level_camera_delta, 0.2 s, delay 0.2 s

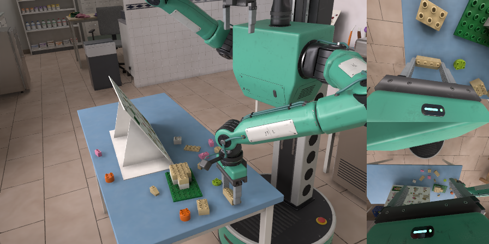R 179 177 1101, 0 100 0, 56 0 -83, 110. L 110 625 774, 1 100 1, -33 0 94, 63. Base. Camera 645, -3 43 90, 100 6 0

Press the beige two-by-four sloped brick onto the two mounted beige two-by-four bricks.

R500500500 L499484500500500500490 B500500500
